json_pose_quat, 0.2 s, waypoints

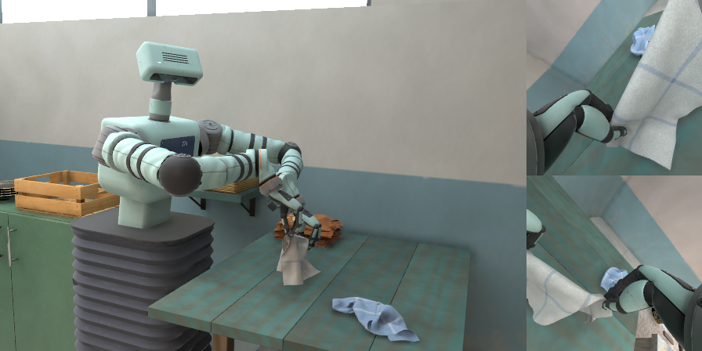R 500 -66 967, 0 0 -100, 100 -1 0, 0, tips 13 32 106, 18 43 106, 4 41 106. L 500 108 878, 1 -1 -100, -100 6 -1, 0, tips 13 -29 105, 19 -39 104, 4 -38 105. Base. Camera 926 -1256 1324, -39 91 -16, 92 40 3
{"right": {"position": [0.500, -0.066, 0.967], "rotation": [0.001, 0.711, 0.703, -0.002], "gripper": 0.000, "thumb": [0.013, 0.032, 0.106], "index": [0.018, 0.043, 0.106], "middle": [0.004, 0.041, 0.106]}, "left": {"position": [0.500, 0.108, 0.878], "rotation": [0.003, -0.685, 0.729, -0.006], "gripper": 0.000, "thumb": [0.013, -0.029, 0.105], "index": [0.019, -0.039, 0.104], "middle": [0.004, -0.038, 0.105]}, "base": [0.000, 0.000, 0.000]}

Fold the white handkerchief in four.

{"right": {"position": [0.499, -0.066, 0.968], "thumb": [0.013, 0.044, 0.102], "index": [0.017, 0.035, 0.103], "middle": [0.004, 0.038, 0.104]}, "left": {"position": [0.501, 0.119, 0.893], "rotation": [0.002, -0.686, 0.727, -0.004], "thumb": [0.013, -0.039, 0.102], "index": [0.017, -0.033, 0.102], "middle": [0.003, -0.036, 0.104]}}
